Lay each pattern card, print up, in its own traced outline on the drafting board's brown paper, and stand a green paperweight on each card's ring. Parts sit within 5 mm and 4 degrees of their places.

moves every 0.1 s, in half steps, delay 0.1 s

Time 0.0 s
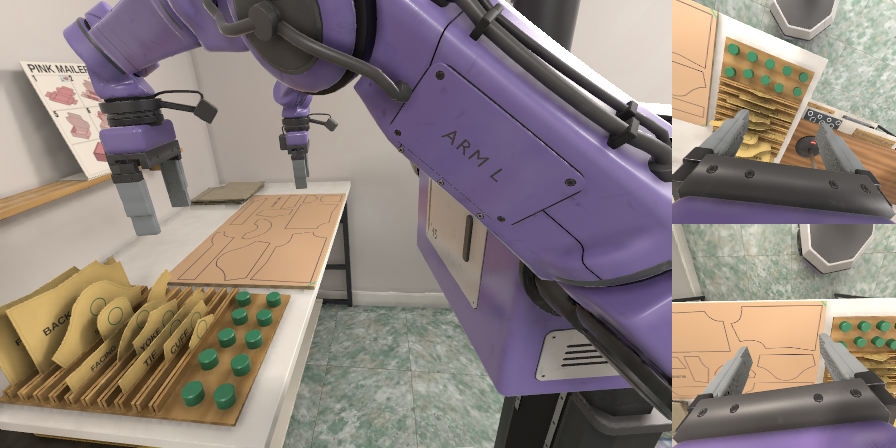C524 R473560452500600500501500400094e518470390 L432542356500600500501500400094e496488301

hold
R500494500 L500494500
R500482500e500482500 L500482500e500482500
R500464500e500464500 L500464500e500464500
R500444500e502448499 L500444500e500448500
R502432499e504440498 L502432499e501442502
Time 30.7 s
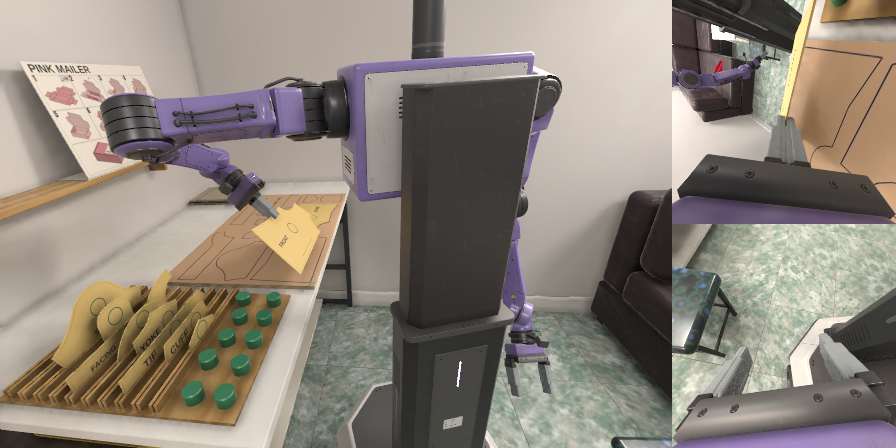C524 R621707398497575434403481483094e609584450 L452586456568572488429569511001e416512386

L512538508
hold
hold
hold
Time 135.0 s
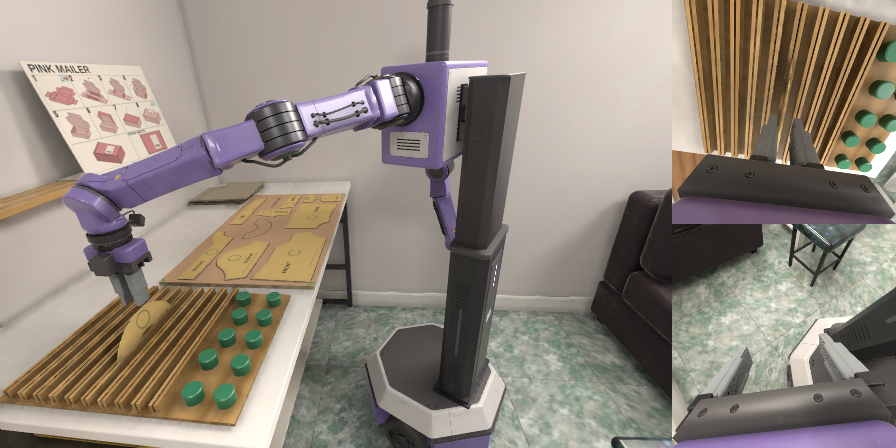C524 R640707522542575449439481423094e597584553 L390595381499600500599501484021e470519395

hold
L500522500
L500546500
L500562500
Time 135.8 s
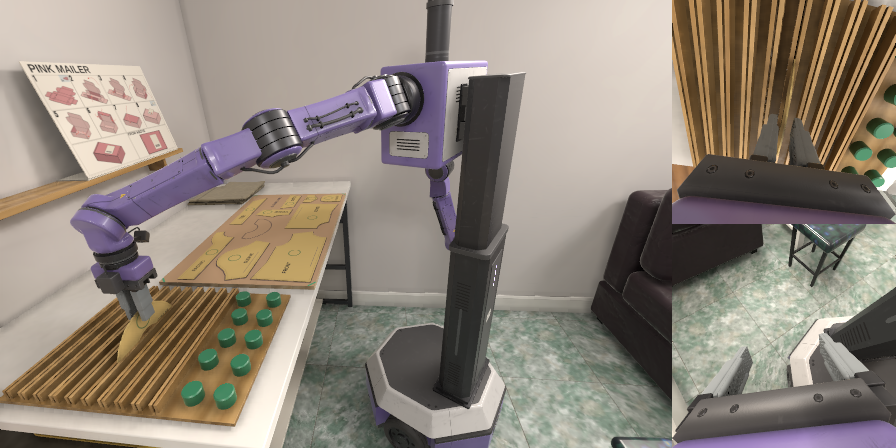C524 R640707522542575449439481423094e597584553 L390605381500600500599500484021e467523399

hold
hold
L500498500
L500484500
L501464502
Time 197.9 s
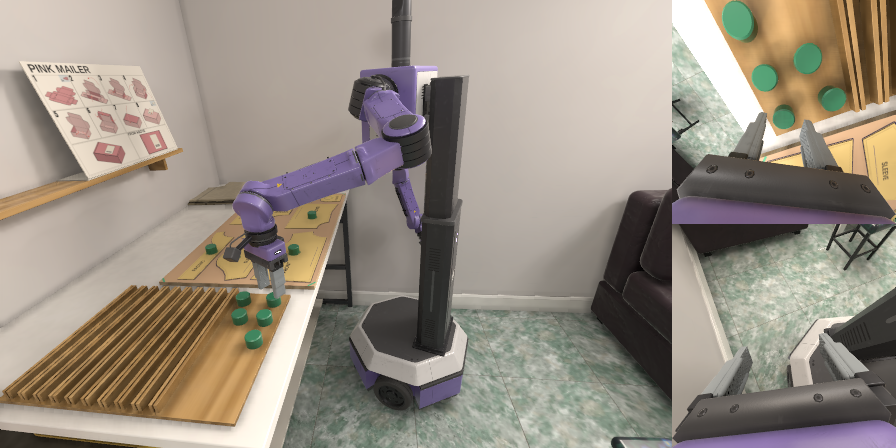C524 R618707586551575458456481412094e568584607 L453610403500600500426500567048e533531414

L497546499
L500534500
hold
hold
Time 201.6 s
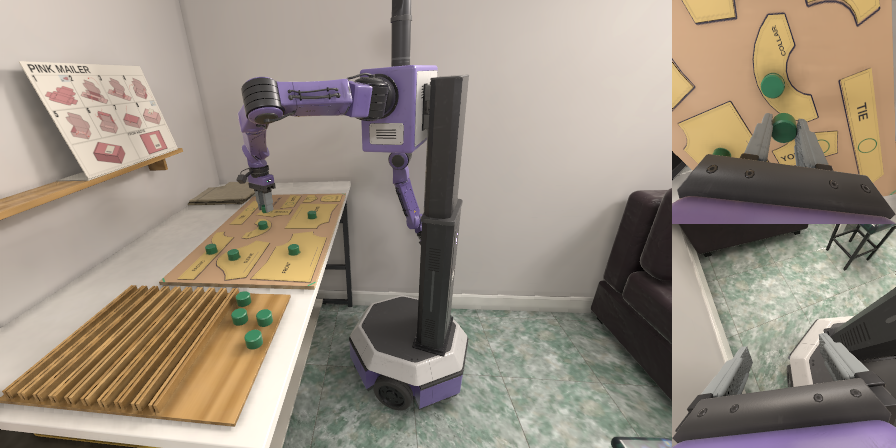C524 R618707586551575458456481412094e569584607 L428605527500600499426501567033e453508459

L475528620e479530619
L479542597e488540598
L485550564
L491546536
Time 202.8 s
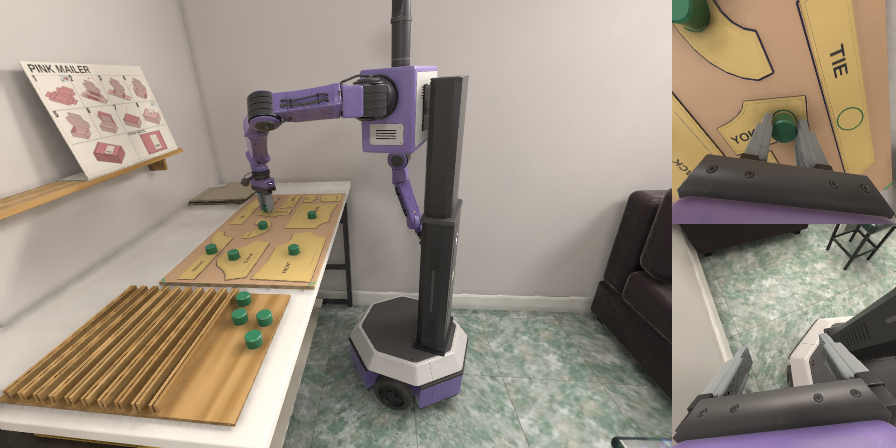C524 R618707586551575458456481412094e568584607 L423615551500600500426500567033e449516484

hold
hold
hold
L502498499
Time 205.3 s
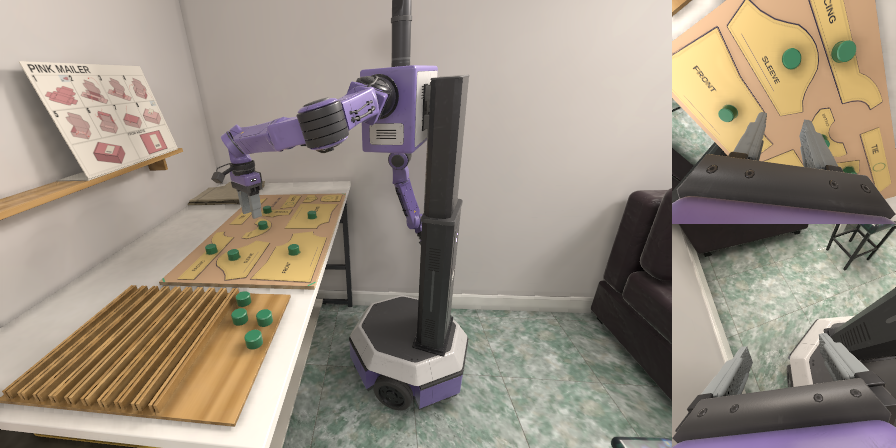C524 R618707586551575458456481412094e568584607 L429589472500600501432499573048e493521418

L515502341
L515502341498506501500
L517502340
L515500341498504501500
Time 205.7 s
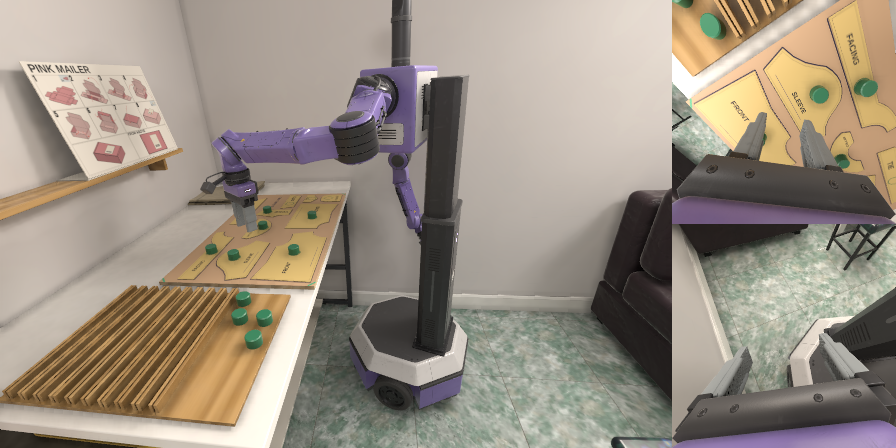C524 R618707586551575458456481412094e568584607 L431589448500600501434499575048e508528414

L515500341497504499500
L513502341497504499500e536522503
L514506343497506499500e526522505
L514514348e513524506
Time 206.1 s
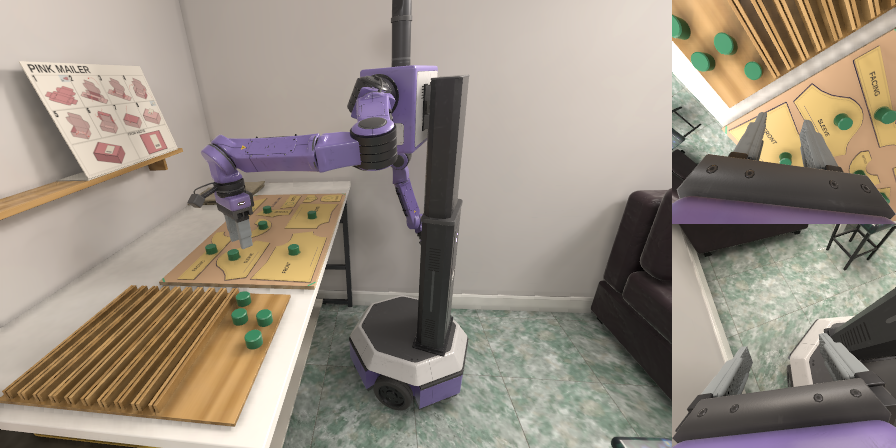C524 R618707586551575458456481412094e568584607 L433589424500600500436500577048e516531414

L515524356500504500500
L514542369500504500500
L512560385
L509578410
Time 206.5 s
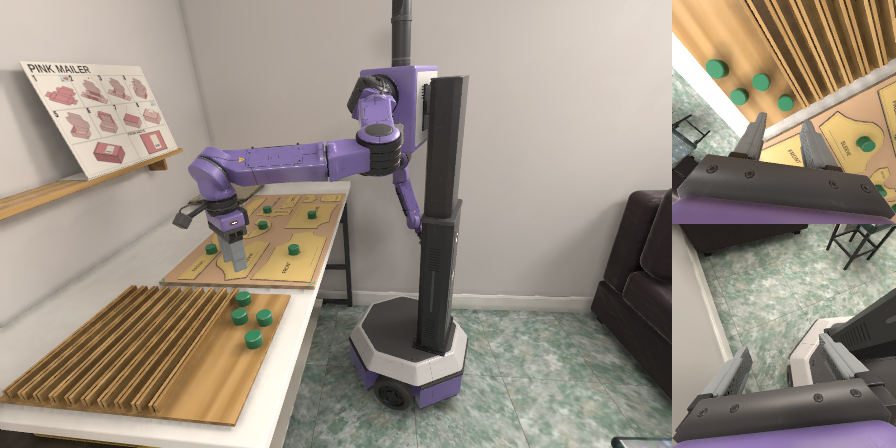C524 R618707586551575458456481412094e568584607 L435592402500600501438499578048e518535415

L506588435e482524509
L504580462e485526510
L502564480
L501540491
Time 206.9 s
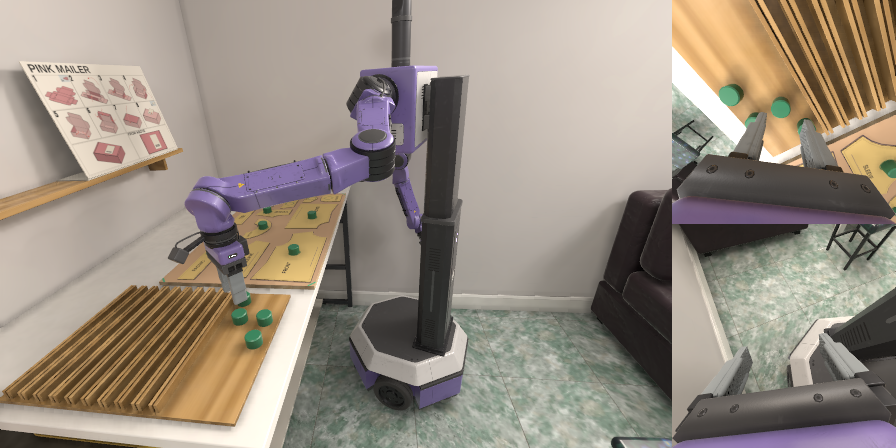C524 R618707586551575458456481412094e568584607 L436604391500600501438499579048e515538416

hold
L500508500498502501500
L500502500
hold
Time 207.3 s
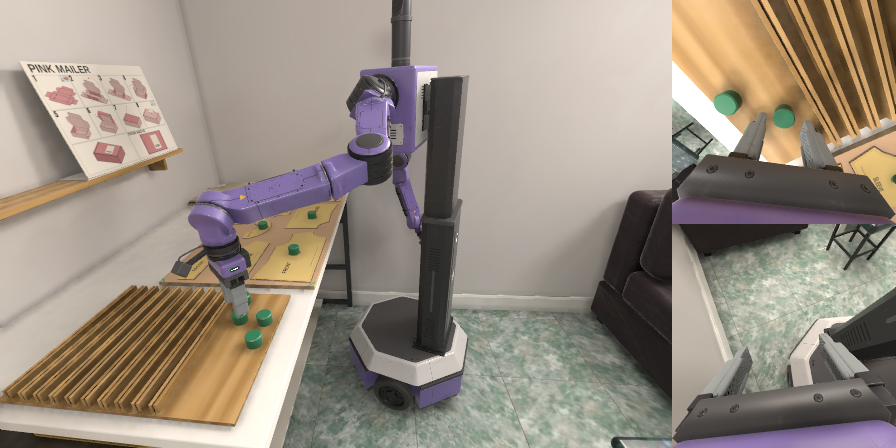C524 R618707586551575458456481412094e568584607 L436609390500600500439500579048e514539416

hold
L500518500
L501536502
L501550502
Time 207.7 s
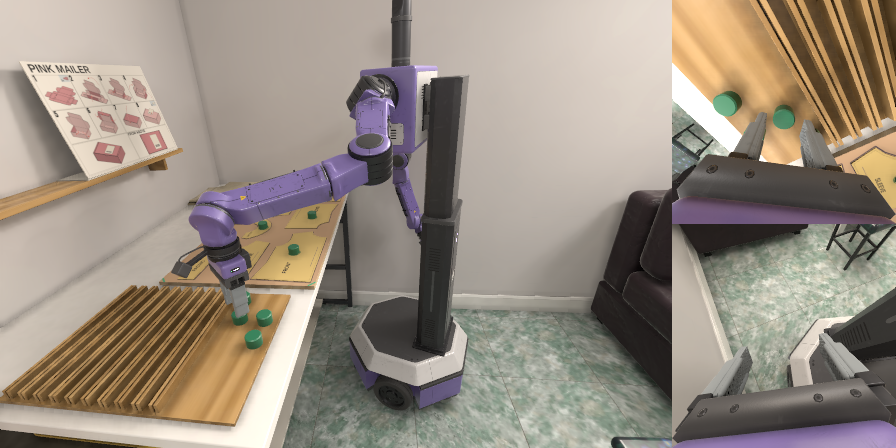C524 R618707586551575458456481412094e568584607 L436610390500600500439500579048e514539416

L500548500
L500534500
hold
hold
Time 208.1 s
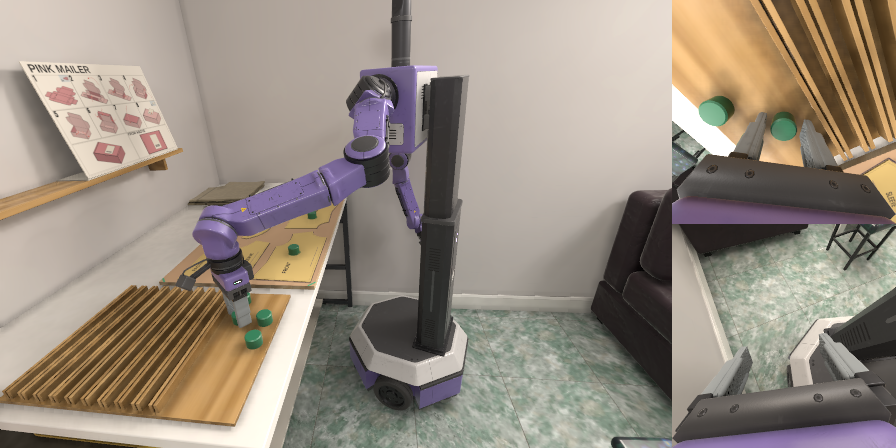C524 R618707586551575458456481412094e568584607 L436617390500600500439500579048e513540417

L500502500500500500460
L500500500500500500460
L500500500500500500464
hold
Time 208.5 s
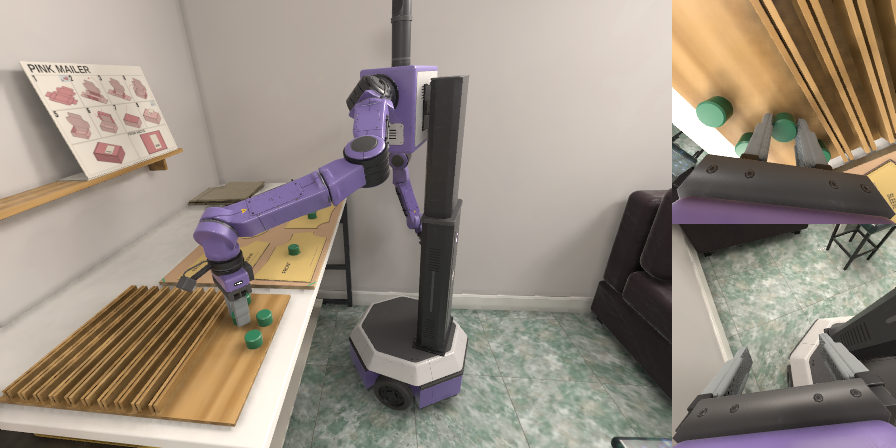C524 R618707586551575458456481412094e568584607 L436618390500600500439500579033e512541417

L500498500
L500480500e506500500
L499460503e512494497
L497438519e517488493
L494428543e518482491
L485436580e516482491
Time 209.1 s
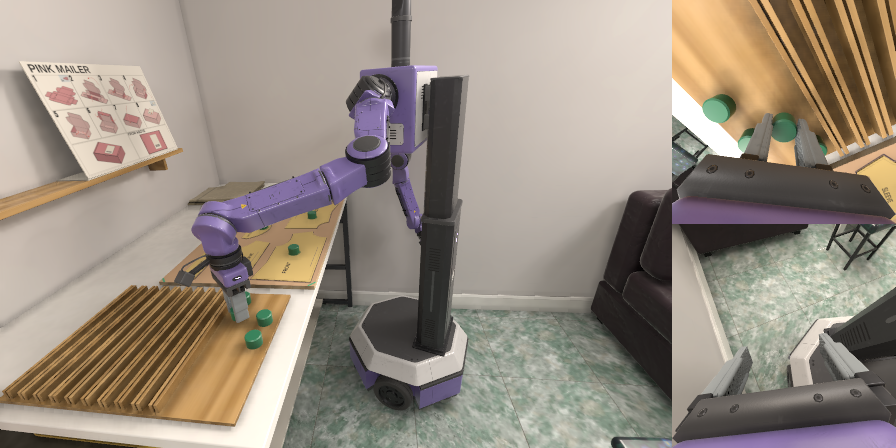C524 R618707586551575458456481412094e568584607 L436614390500600500439500579033e514540417

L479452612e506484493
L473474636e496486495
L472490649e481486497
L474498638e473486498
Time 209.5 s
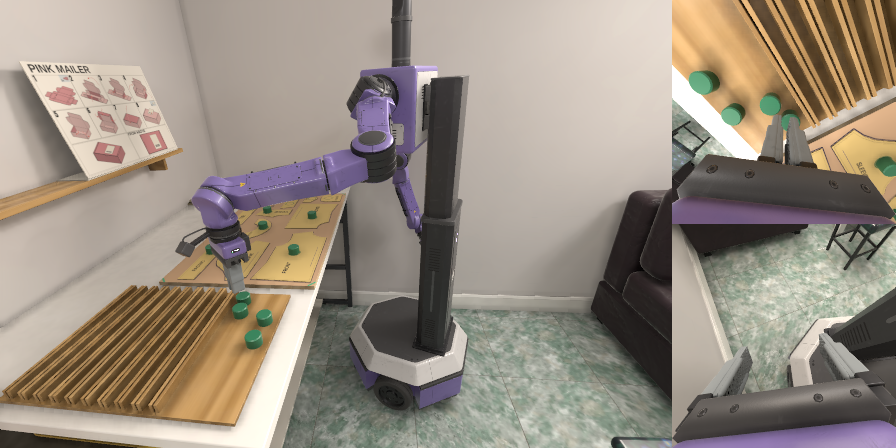C524 R618707586551575458456481412094e568584607 L433605404500600500439500579000e516538416

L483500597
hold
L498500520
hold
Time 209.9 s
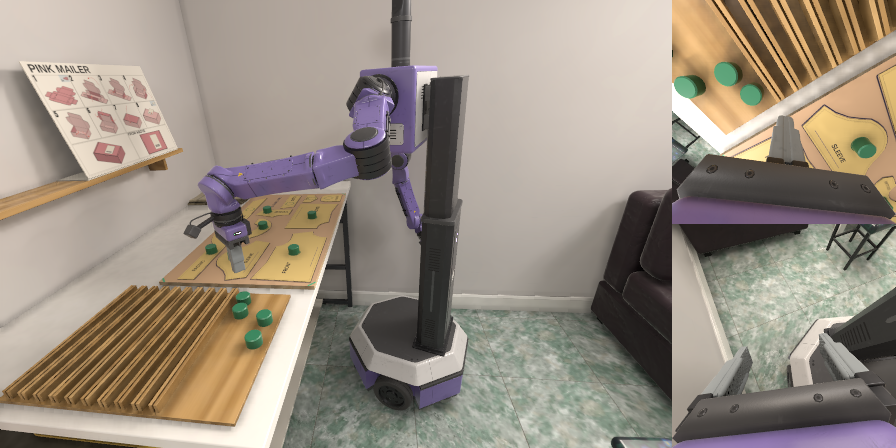C524 R618707586551575458456481412094e568584607 L430605421500600499439500579000e513536415

hold
L500500500500498500540
L503500490500494500540
L505500481500486500540
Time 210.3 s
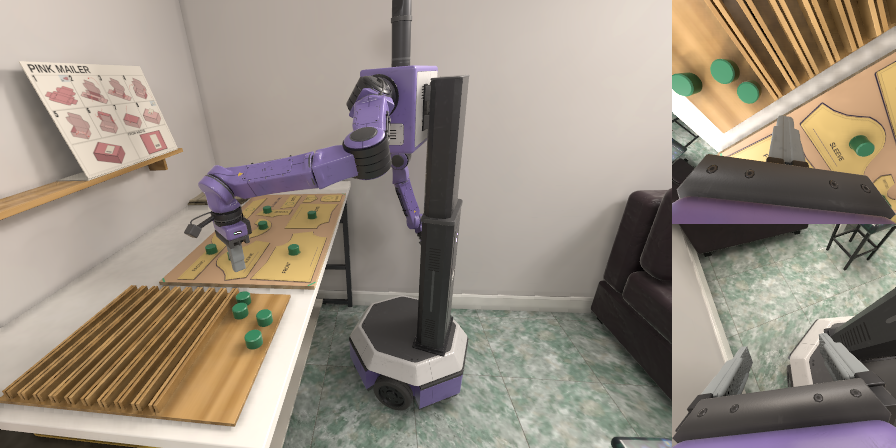C524 R618707586551575458456481412094e568584607 L430605422500600500439500579000e513536415

L507498465500474500515
L509498453500464500500
L512498443500456500500
L514500438500454500500
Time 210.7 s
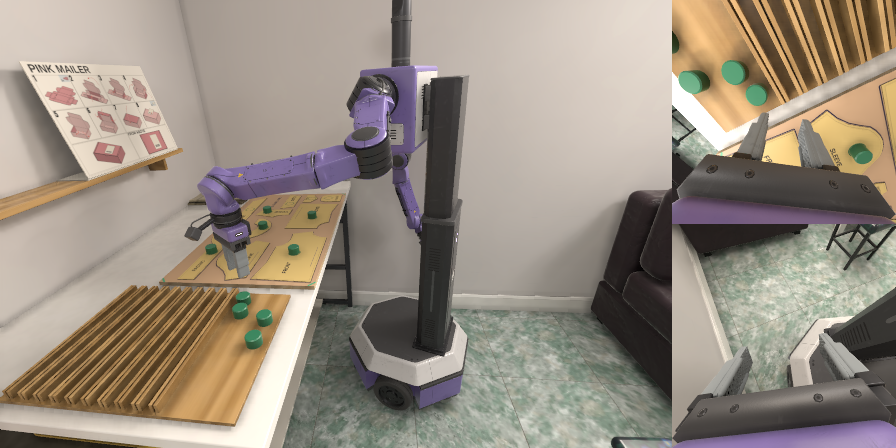C524 R618707586551575458456481412094e568584607 L431605418500600500431500572043e514535415

L514500434500450500500e511504500
L513502432500450500500e509506501
L513502432500450500500e507506501
L512506435498450501500
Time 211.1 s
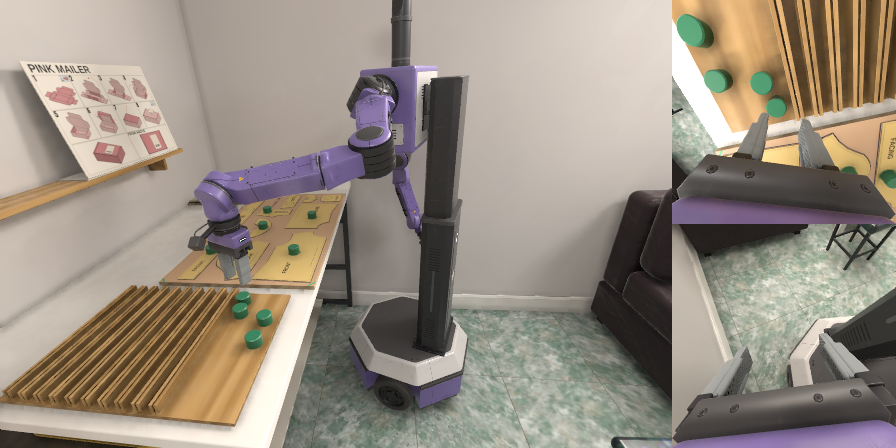C524 R618707586551575458456481412094e568584607 L433605408500600500415500553043e515536415

L512512439498454501500
L510516446498458501500
L509522459500470500500
L505526474500480500500
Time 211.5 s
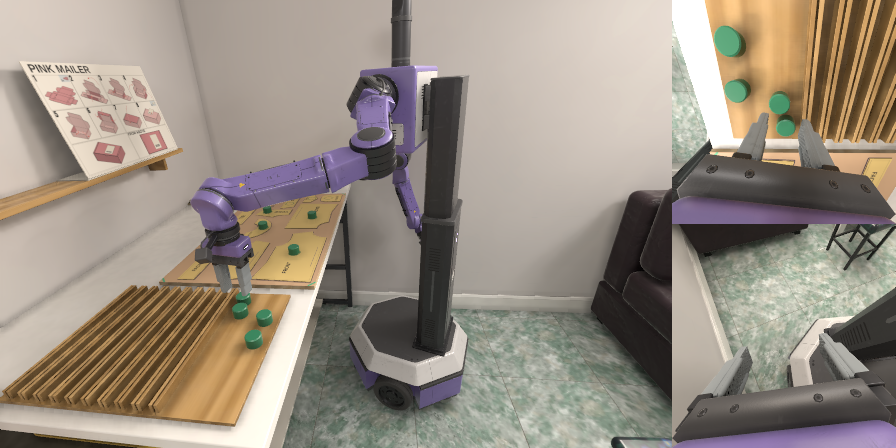C524 R618707586551575458456481412094e568584607 L435606398500600500405500530043e516536415

L503520486
hold
hold
hold
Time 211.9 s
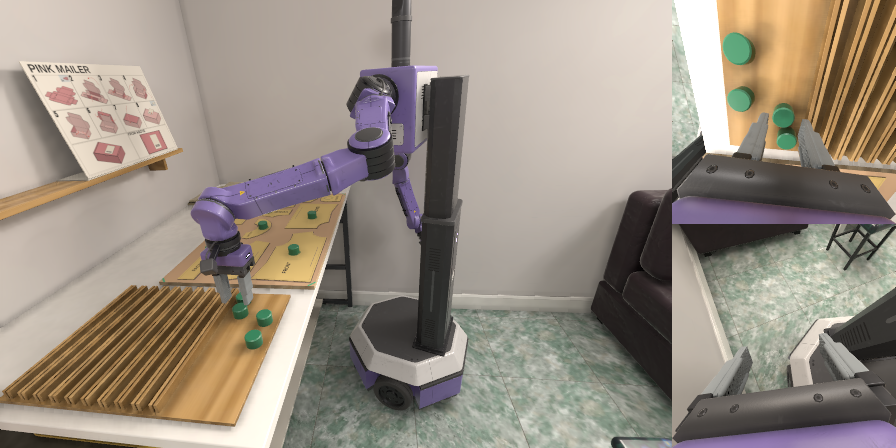C524 R618707586551575458456481412094e568584607 L435609395500600500402500522043e515536415

hold
L500520500
L500538500e491514506
L500550500e488516507
L500548500e490516506
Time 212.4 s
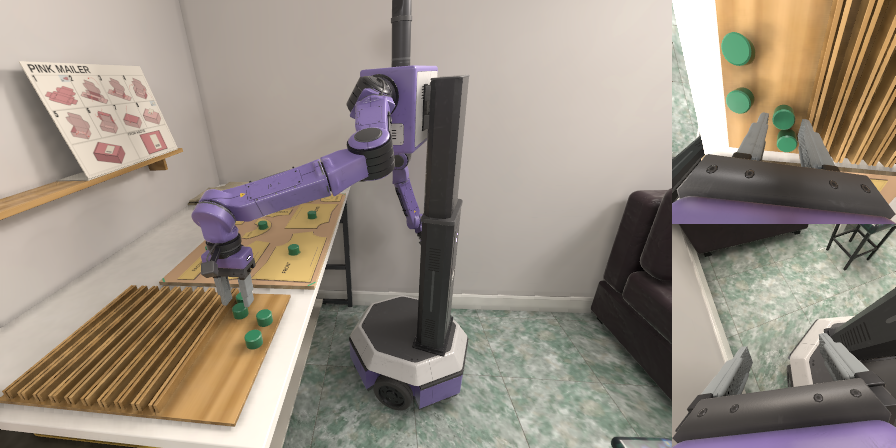C524 R618707586551575458456481412094e568584607 L435611395500600500402500522043e514537415

L500534500e493510505
Le496506502
hold
L501502502500500500460
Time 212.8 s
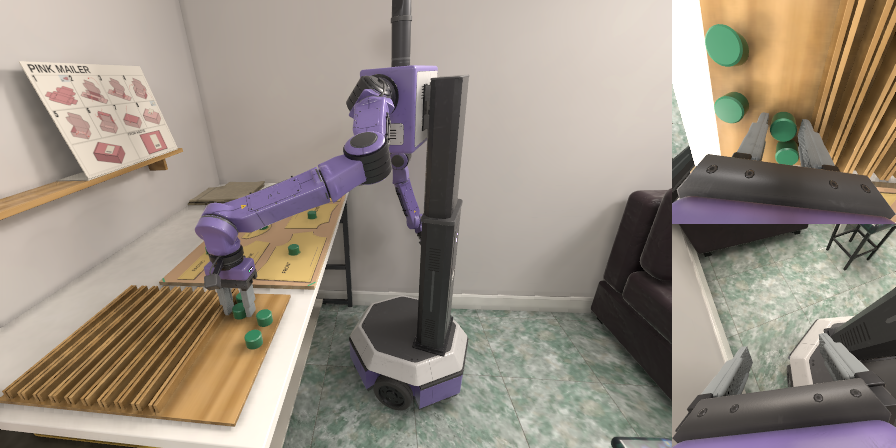C524 R618707586551575458456481412094e568584607 L435618395500600500402500522043e513538416

L500500500500500500460
L500500500500500500460
L500500500500500500490
L500496500500500500490
L500482500500500500490
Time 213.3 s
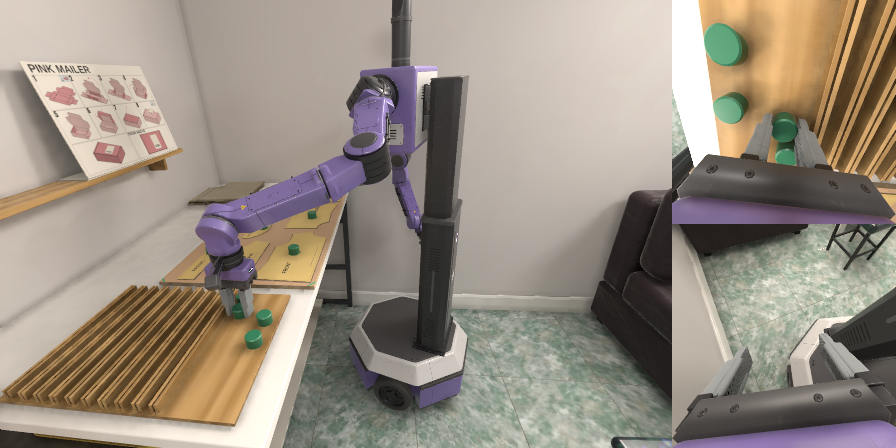C524 R618707586551575458456481412094e568584607 L435618395500600500402500522033e513539416

L499462503
L497440519
L493428542e515486494
L486436577
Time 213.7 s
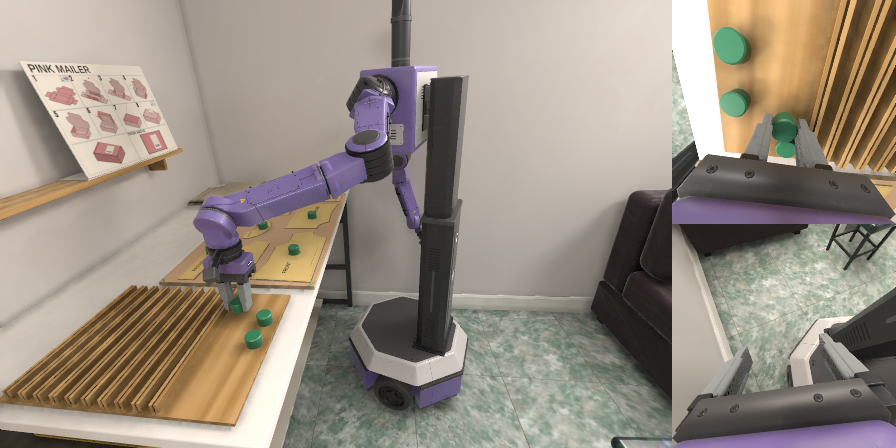C524 R618707586551575458456481412094e568584607 L435612396500600500402500522033e514537416

L478452606
L475472631
L472484643e475482497
L471494652e463484500
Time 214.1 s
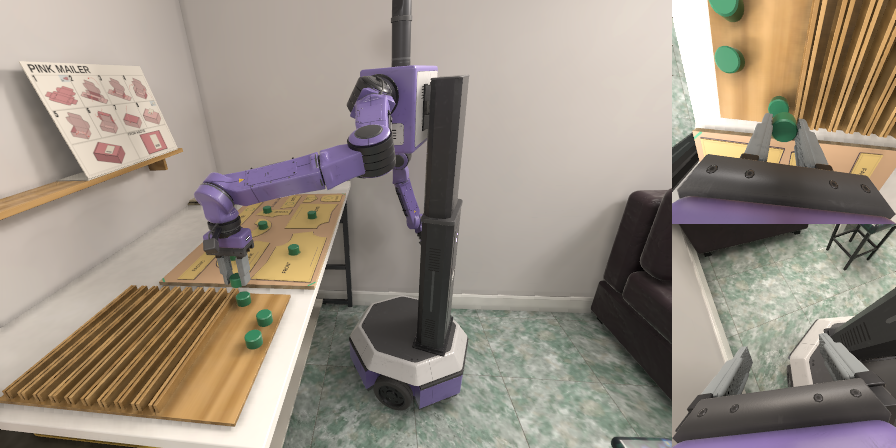C524 R618707586551575458456481412094e568584607 L432605411500600500402500522033e515535415

L472498654e451484502
L472498654
L472498654
L471498652
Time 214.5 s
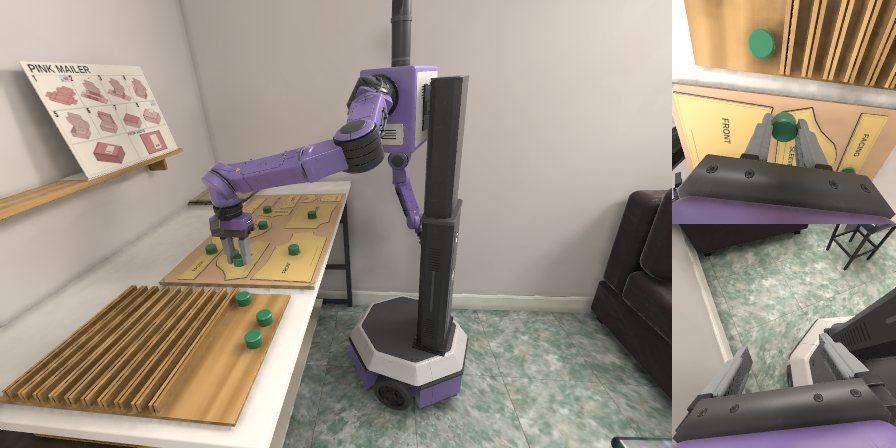C524 R618707586551575458456481412094e568584607 L427605434500600500402500522033e508532415

L469498653
L469498653
L469498653
L471498652
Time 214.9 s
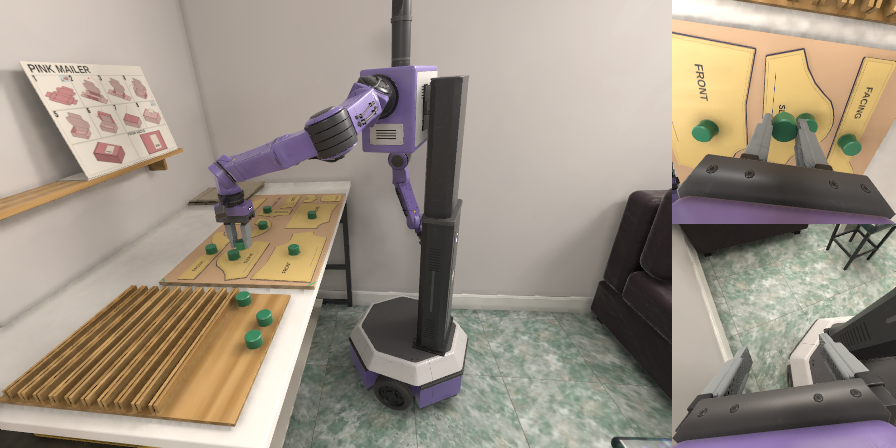C524 R618707586551575458456481412094e568584607 L423605457500600500402500522033e494524417

L471498652
L471498652
L471498652
L469498653
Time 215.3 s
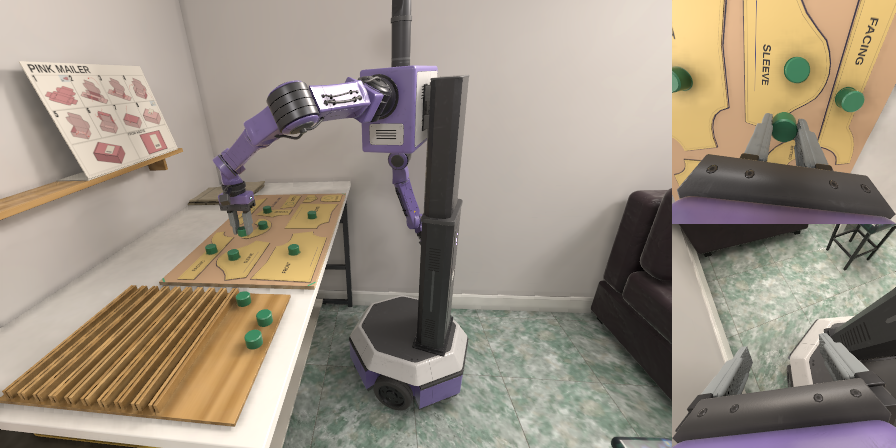C524 R618707586551575458456481412094e568584607 L418605480500600500402500522033e475512428

L470498655
L470498655
L471498657e430486630
L469498657e439500633
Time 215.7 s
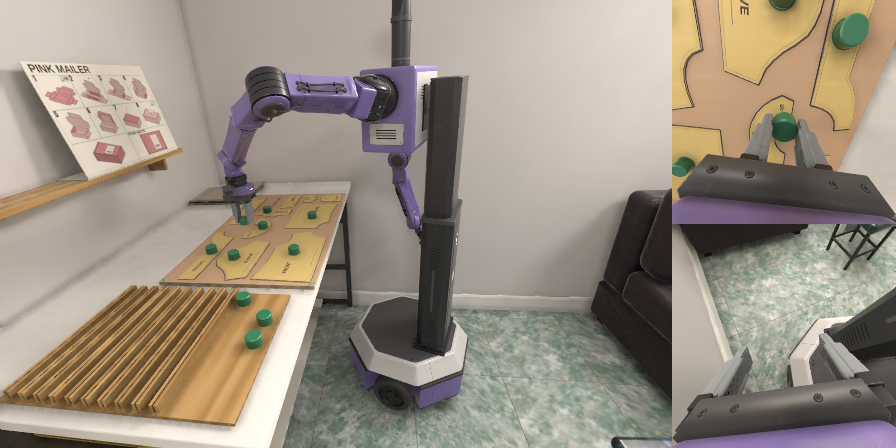C524 R618707586551575458456481412094e568584607 L414605502500600499402501522033e460504446

L469498657e450508632
L471498657e460512635
L470498655e469520636
L470498655e480524636
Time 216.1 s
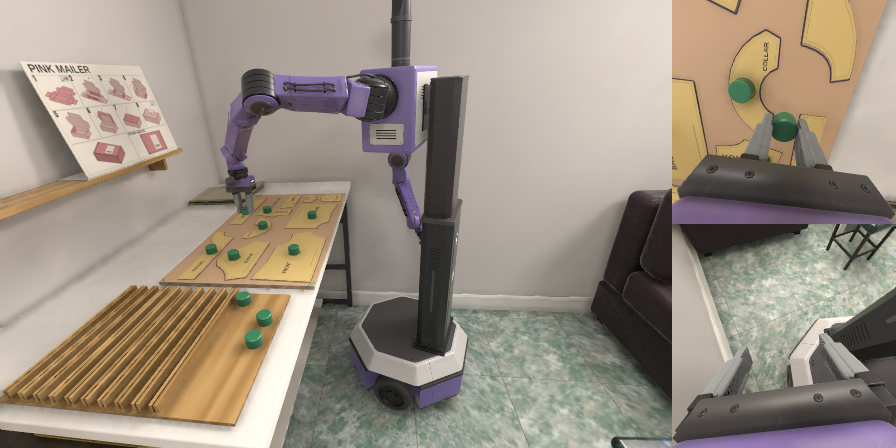C524 R618707586551575458456481412094e568584607 L410605525501600499402501522033e451504466

L469498653e488538635
L471504646
L473514636
L478530615
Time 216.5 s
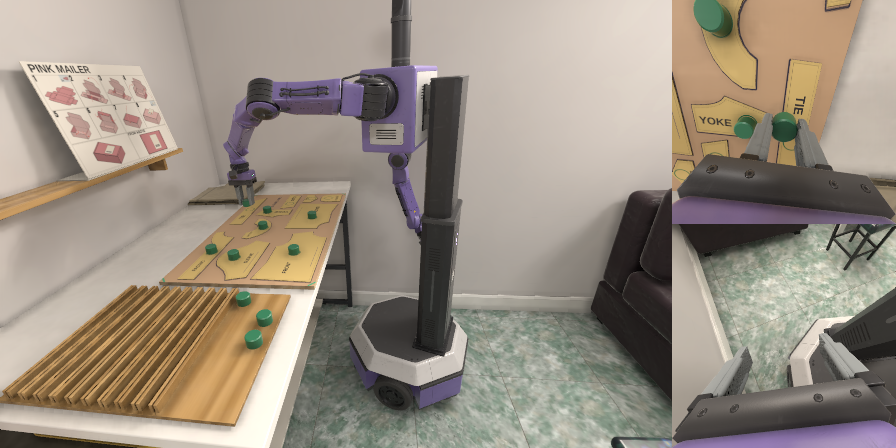C524 R618707586551575458456481412094e568584607 L405606548501600499402501522033e449509487

L482544594
L486548562
L491546536
L495530515
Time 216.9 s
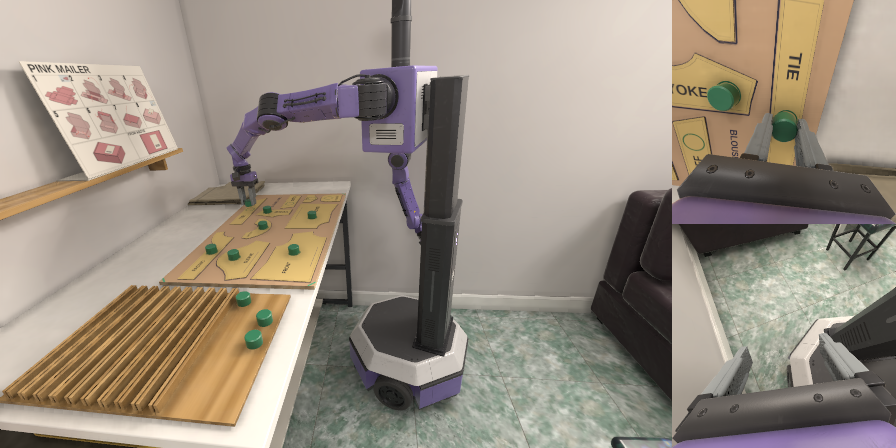C524 R618707586551575458456481412094e568584607 L403612562501600500402501522033e451519504

hold
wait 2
L500500500
hold
L500500500
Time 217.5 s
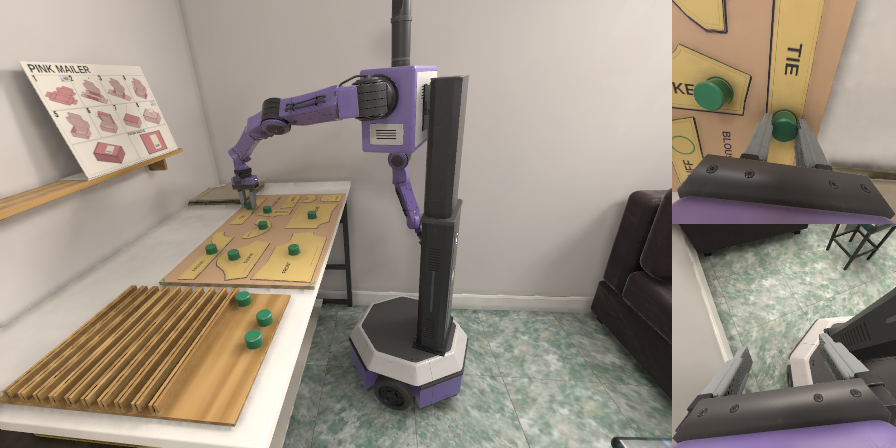C524 R618707586551575458456481412094e568584607 L402615563500600500402500522033e453522507

L500504500
L501508502500500500515
L501508502
hold
hold
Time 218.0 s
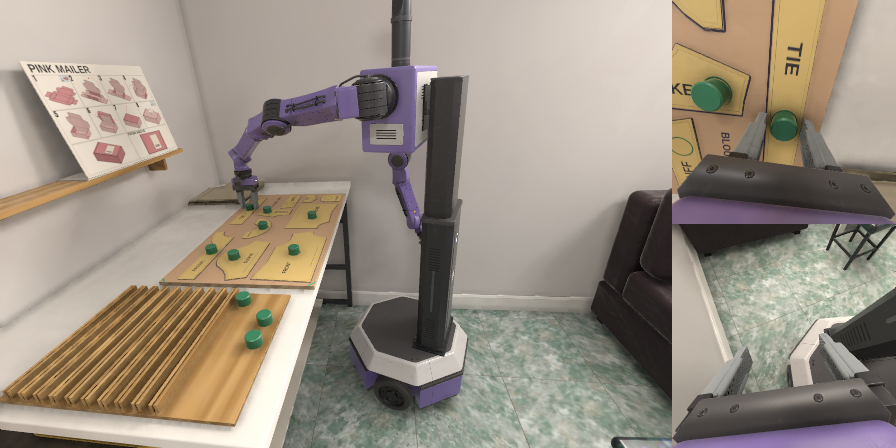C524 R618707586551575458456481412094e568584607 L402616563500600500402500522048e453523508

L500498500
L500480500
L500456496500498500500
L501422487500496500500
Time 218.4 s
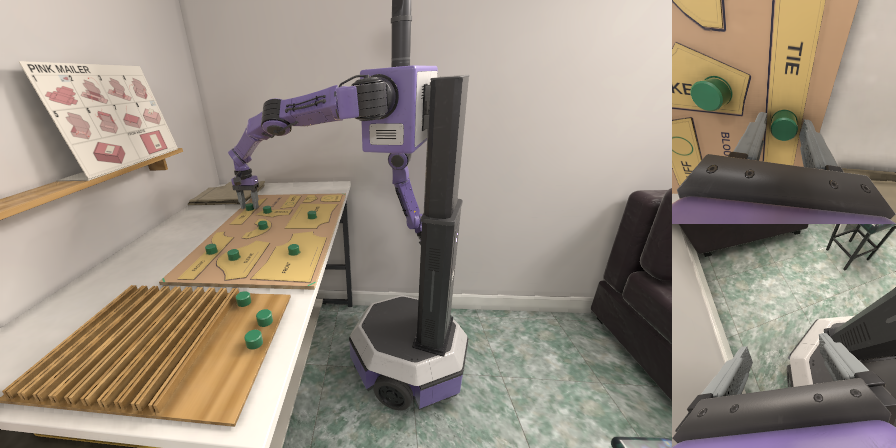C524 R618707586551575458456481412094e568584607 L402615563500600500402500522048e453523508

L506396472500492500500e480414441
L510384446500484500500e481400415
L517386420500476500500e487396393
L523408391499470498500e495408377
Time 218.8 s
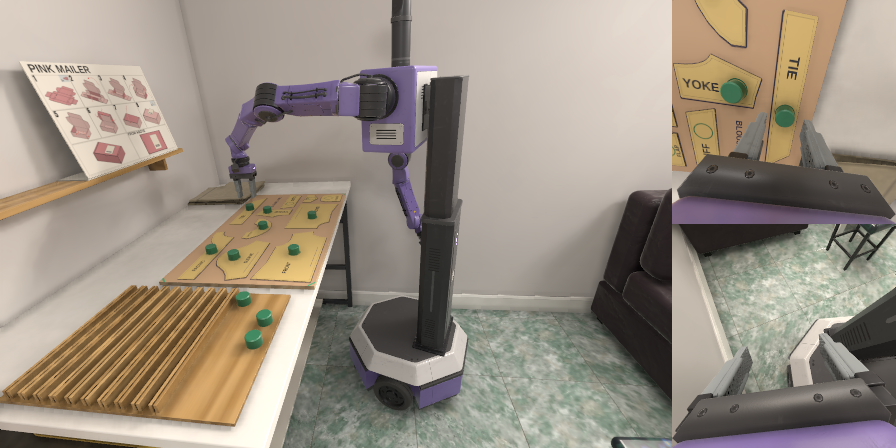C524 R618707586551575458456481412094e568584607 L403601559499600500401499517048e450512500

L528432372499464498500e505422368
L531460358499460498500e512442365
L532478351499456498500
L533492348499456498500
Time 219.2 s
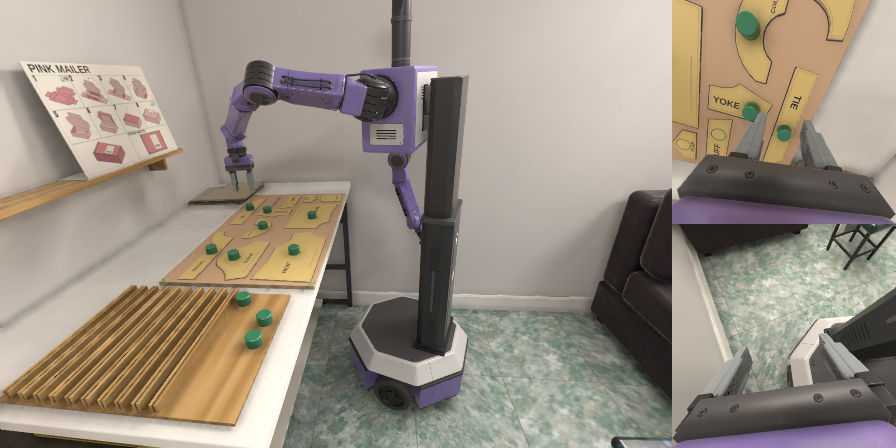C524 R618707586551575458456481412094e568584607 L407590540499600500400499499048e450498481

L534498346499456498500
L535500348499456498500e546488369
L535502348499456498500e554502368
L535502348499456498500
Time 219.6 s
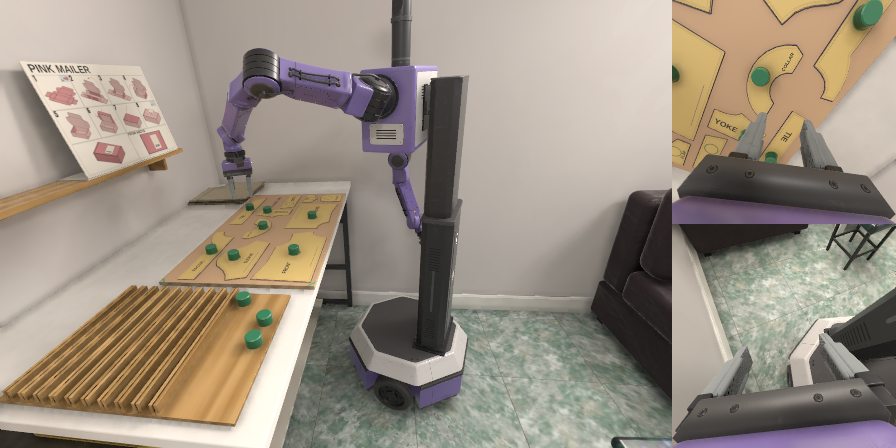C524 R618707586551575458456481412094e568584607 L411589517499600500403499476048e455494461

L534502346499456498500
L534502346499454498500
L535502348499454498500e599574367
L534502355499456498500e611622375
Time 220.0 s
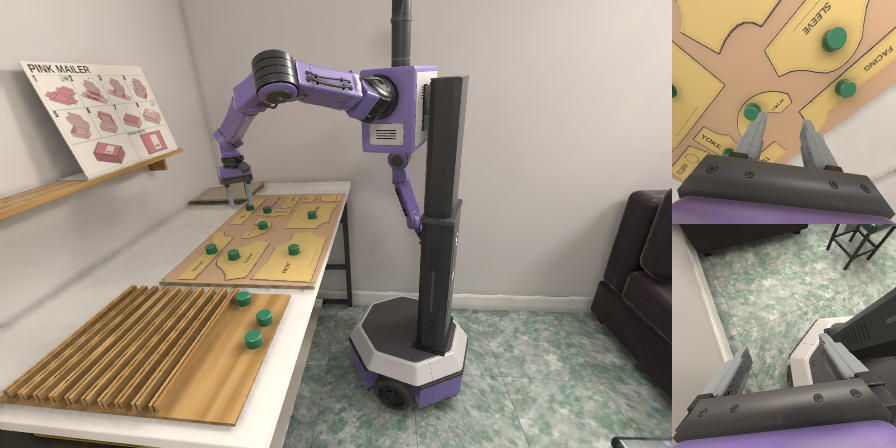C524 R618707586551575458456481412094e568584607 L416589494499600500411499454048e466496440

L534504365499460498500e621678393
L533506368499462498500e628698422
L532506362499460498500e628682453
L532504349497456499500e621642474
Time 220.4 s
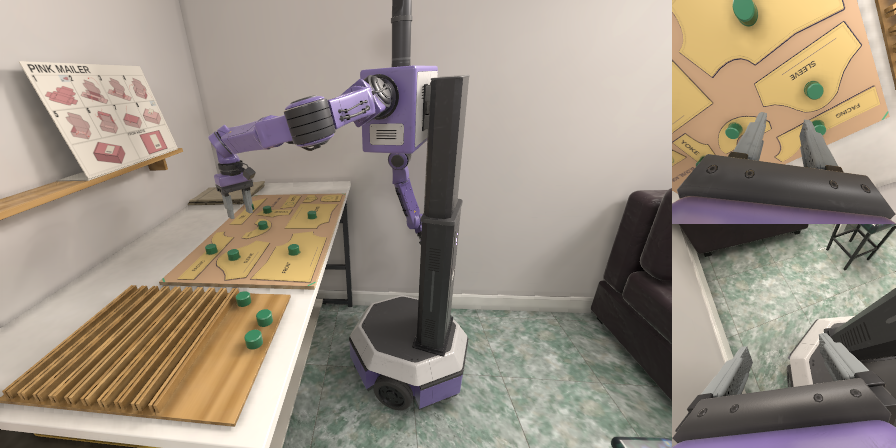C524 R618707586551575458456481412094e568584607 L421589473499600501422500437048e484519422

L534504339497454497500e612600485
L536502339497454497500e600570492
L536504339497454497500e587550495
L535502341497454499500e576536497
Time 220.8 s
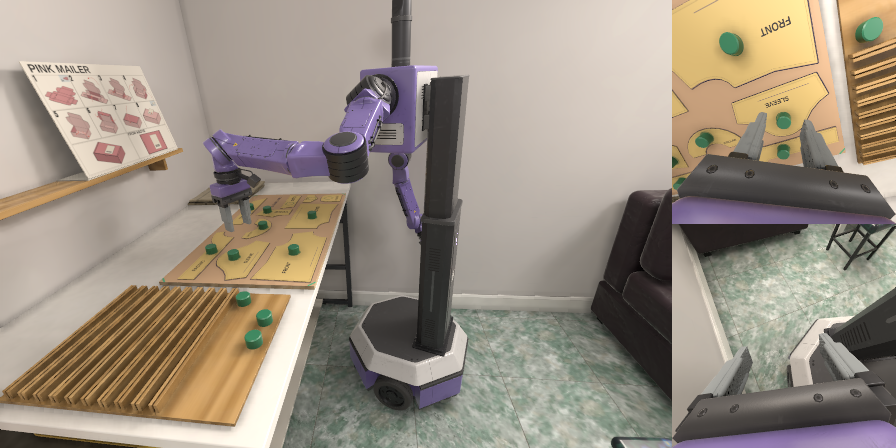C524 R618707586551575458456481412094e568584607 L425589451499600502439501421048e501538419

L533504342497454499500e565528500
L533510346497456499500e555524502
L533520353497458499500e543522504
L529538365497462499500e533524508
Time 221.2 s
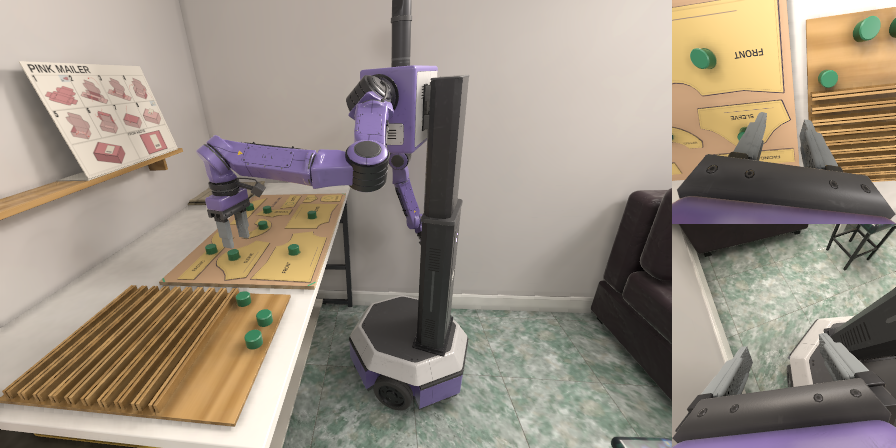C524 R618707586551575458456481412094e568584607 L430590428499600501459501409048e512543418

L527556381497466499500e524526512
L522576405497474499500e515530516
L517590430497480499500e509532516
L511586457e502530516
